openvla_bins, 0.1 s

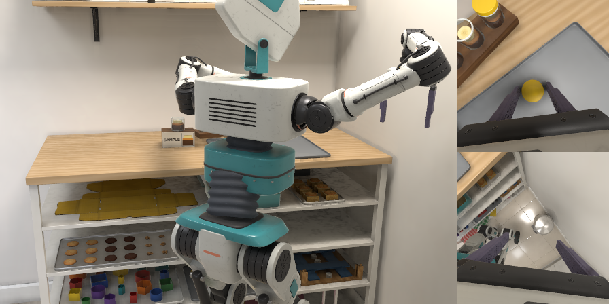R 566 -100 1588, -1 96 27, 84 16 -53, 128. L 140 -61 2205, 9 82 57, 95 9 -29, 71. Base. Camera 560, 1 -96 -27

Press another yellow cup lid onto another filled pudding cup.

128 128 128 128 128 128 255 128 128 128 128 128 128 102 128 128 128
